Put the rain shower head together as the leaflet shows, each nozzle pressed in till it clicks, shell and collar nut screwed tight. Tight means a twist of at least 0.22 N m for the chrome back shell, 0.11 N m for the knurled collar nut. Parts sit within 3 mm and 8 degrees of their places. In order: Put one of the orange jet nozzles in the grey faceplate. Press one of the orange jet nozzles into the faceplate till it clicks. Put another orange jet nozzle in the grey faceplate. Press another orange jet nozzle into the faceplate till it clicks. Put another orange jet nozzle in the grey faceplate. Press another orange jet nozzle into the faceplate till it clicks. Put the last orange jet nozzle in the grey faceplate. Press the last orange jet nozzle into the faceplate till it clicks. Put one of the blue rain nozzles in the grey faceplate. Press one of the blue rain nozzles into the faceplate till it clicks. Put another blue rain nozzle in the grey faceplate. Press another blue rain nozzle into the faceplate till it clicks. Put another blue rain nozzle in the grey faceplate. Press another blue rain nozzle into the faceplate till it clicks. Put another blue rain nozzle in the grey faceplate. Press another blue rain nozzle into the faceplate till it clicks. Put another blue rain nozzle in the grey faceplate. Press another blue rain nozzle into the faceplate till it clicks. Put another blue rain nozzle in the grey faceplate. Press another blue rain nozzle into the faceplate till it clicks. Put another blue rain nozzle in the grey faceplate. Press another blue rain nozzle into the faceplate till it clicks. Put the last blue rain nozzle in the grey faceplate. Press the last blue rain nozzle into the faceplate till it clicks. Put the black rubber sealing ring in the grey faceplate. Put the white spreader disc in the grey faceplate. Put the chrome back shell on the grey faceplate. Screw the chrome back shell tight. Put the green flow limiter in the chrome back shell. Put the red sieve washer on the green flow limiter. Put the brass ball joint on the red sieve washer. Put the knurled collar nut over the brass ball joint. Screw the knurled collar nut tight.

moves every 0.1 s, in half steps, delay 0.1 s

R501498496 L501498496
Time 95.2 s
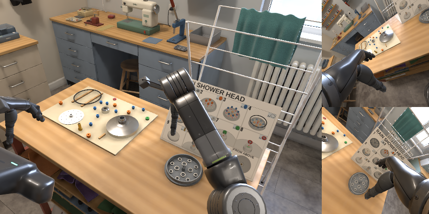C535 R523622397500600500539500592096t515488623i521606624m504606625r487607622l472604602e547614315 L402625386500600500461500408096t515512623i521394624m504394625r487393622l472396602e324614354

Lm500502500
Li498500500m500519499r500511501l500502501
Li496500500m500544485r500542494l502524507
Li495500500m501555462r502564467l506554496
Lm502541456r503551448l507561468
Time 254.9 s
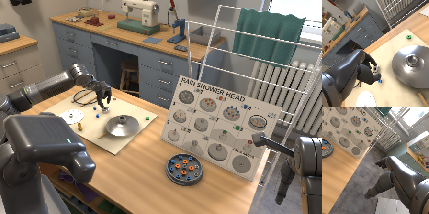C535 R586623339500600500555500584096t515488623i521606624m504606625r487607622l472604602e566623258 L436663483501600499453500412015t515474624i515431626m506456574r490460566l479461560e364631413

L431532559
L455544540502498500500
L476546521
L490538506
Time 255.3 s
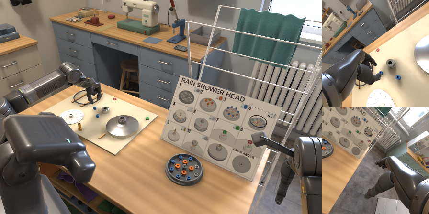C535 R586623339500600500555500584096t515488623i521606624m504606625r487607622l472604602e566623258 L425670493500600500454500411015t515474624i515431626m506456574r490460566l479461560e363633412

L499518498
L499504496
hold
hold
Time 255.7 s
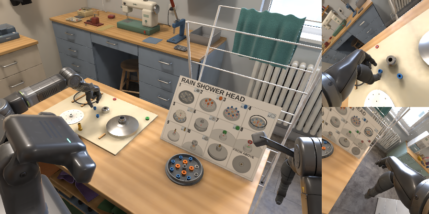C535 R586623339500600500555500584096t515488623i521606624m504606625r487607622l472604602e566623258 L425674493500600500454500411015t515474624i515431626m506456574r490460566l479461560e363633412

hold
hold
L502496499
L503496497
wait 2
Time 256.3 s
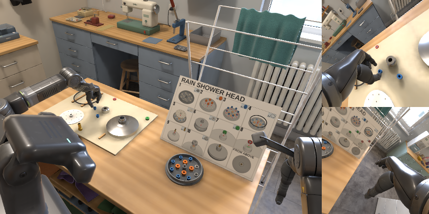C535 R586623339500600500555500584096t515488623i521606624m504606625r487607622l472604602e566623258 L425674493500600500454500411015t515474624i515431626m506456574r490460566l479461560e363633412

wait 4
L499514498500498500500
L497528497
L497528497
L499518498
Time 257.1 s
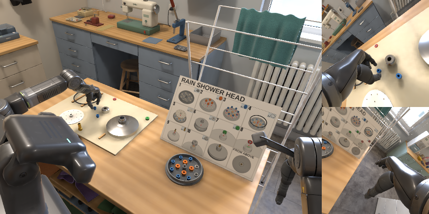C535 R586623339500600500555500584096t515488623i521606624m504606625r487607622l472604602e566623258 L425678493500600500455500411015t515474624i515431626m506456574r490460566l479461560e362634412

L499508498500500500500
hold
hold
L500496498
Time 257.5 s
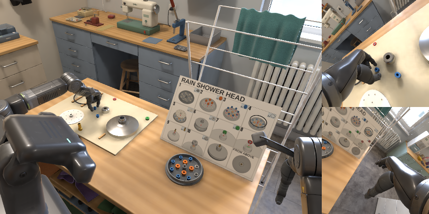C535 R586623339500600500555500584096t515488623i521606624m504606625r487607622l472604602e566623258 L424680493500600500455500411015t515473624i515431626m506456574r490460566l479461560e362634412

Lt500498500i500503500
Lt500496500i500505500
Lt500496500i500505500
Lt500496500i501505500
Lt500496500i501505500
Lt500496500i501505500
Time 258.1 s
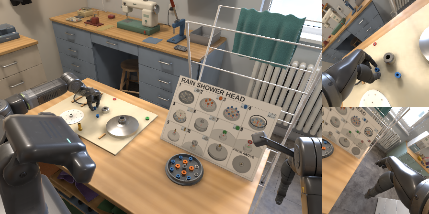C535 R586623339500600500555500584096t515488623i521606624m504606625r487607622l472604602e566623258 L425680493500600500455500411008t515469624i515437626m506456574r490460566l479461560e362634412

Lt500496500i500505500
Lt499500500i500503500
Lt500497499i500504498m500500499r500499499l500500499
Li501504498m500500497r500500498l500500498
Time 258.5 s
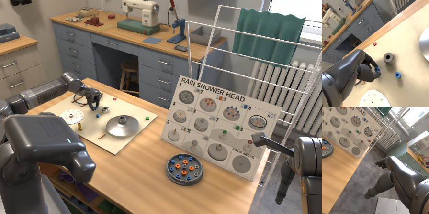C535 R586623339500600500555500584096t515488623i521606624m504606625r487607622l472604602e566623258 L425680493500600500455500411005t515467625i515440626m506456574r490460566l479461560e362634412

L500494498t501494499i501505499r500500497l500500497
L500476498m500500497r500500497
L501454496i501506499l500500498
L509432488i501507498m500500498
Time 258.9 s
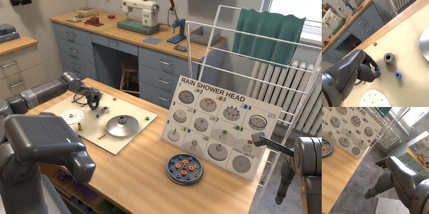C535 R586623339500600500555500584096t515488623i521606624m504606625r487607622l472604602e566623258 L425677493500600500455500411003t515466625i516440626m507456571r490460563l479460557e363633412

L524422477500502500500
L553430454
L579448433
L597470417500502502500
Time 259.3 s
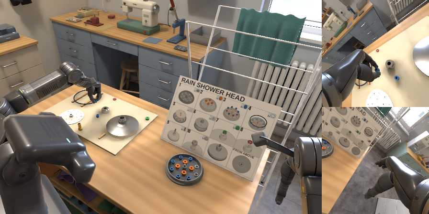C535 R586623339500600500555500584096t515488623i521606624m504606625r487607622l472604602e566623258 L435663485500600500454500411004t515467625i516441626m507456569r490460562l479460556e365631413

L603486412e529486518
L603498412e534482521
L603498410e544480523
L603498410e553478526
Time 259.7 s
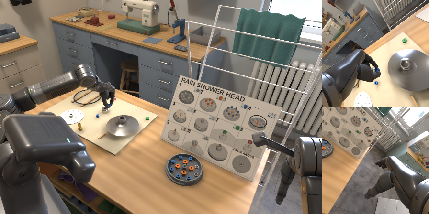C535 R586623339500600500555500584096t515488623i521606624m504606625r487607622l472604602e566623258 L456662467499600500453500412004t515467625i516441626m507456569r490460562l479460556e372628417

L603496410500502500500e563476526
L605496409e576474525
L605498411498502500500e587474524
L603498412498502500500e596472520
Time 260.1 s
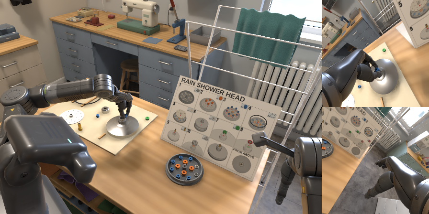C535 R586623339500600500555500584096t515488623i521606624m504606625r487607622l472604602e566623258 L475661451499600500453500412004t515467625i516441626m507456569r490460562l479460556e387623423

L603498412e601474515
L603498410500502498500e607474508
L603498410
L603498410500502500500
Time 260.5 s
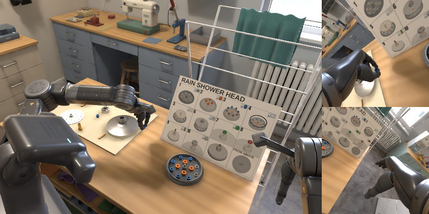C535 R586623339500600500555500584096t515488623i521606624m504606625r487607622l472604602e566623258 L500661430500600500452500413004t515467625i516441626m507456569r490460562l479460556e410617424

L603498412
L603496410500502500500e622480473
L603496412500502498500e621482462
L600498414e617486453
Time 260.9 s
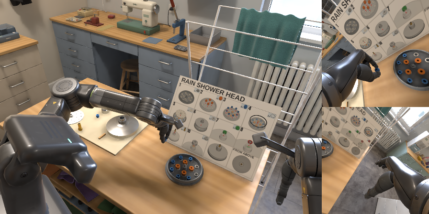C535 R586623339500600500555500584096t515488623i521606624m504606625r487607622l472604602e566623258 L519662414499600500451499413004t515467625i516441626m507456569r490460562l479460556e435614419

L598500413499502498500i500505499r499499499
L590516422
L577534433500502500500
L550550457
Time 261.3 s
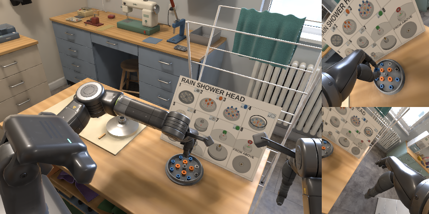C535 R586623339500600500555500584096t515488623i521606624m504606625r487607622l472604602e566623258 L539664397499600499450499413004t515467625i515441626m507456569r490459562l479460556e456615408

L524556477500502498500e533528484
L506546493e511520497
L499532498
L498514501
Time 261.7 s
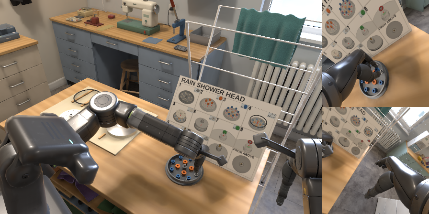C535 R586623339500600500555500584096t515488623i521606624m504606625r487607622l472604602e566623258 L545674392499600500449499414004t515467625i515441626m507456569r490459562l479460556e461620406

hold
hold
hold
hold
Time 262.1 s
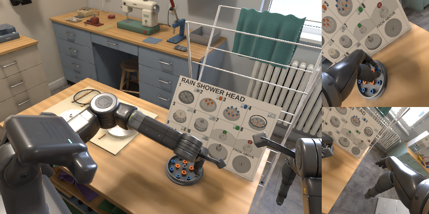C535 R586623339500600500555500584096t515488623i521606624m504606625r487607622l472604602e566623258 L545676392500600499449499414004t515467625i515441626m507456569r490459562l479460556e461620406

hold
L496498501
L493498502
hold
hold
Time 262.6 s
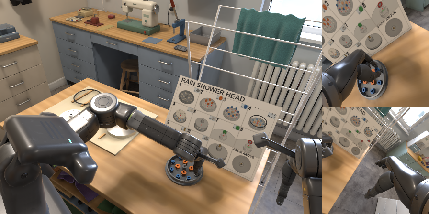C535 R586623339500600500555500584096t515488623i521606624m504606625r487607622l472604602e566623258 L544676392500600499449499414004t515467625i515441626m507456569r490459562l479460556e460620407

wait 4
L498506500
L498514500
L498516501
L498512501
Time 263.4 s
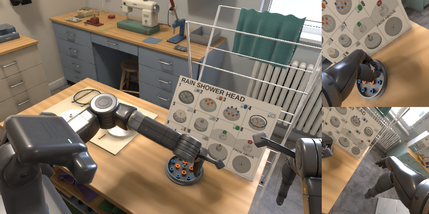C535 R586623339500600500555500584096t515488623i521606624m504606625r487607622l472604602e566623258 L544678392500600499449499414004t515467625i515441626m507456569r490459562l479460556e460622407

L498510501
L498508500
L498504500
hold
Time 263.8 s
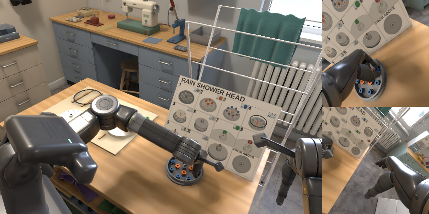C535 R586623339500600500555500584096t515488623i521606624m504606625r487607622l472604602e566623258 L544680393500600500449499414004t515467625i515441626m507456569r490459562l479460556e461623407

hold
Lt500496499i501504499
Lt500499500i500501500
Lt500501500i500499500
Lt500501500i500499500
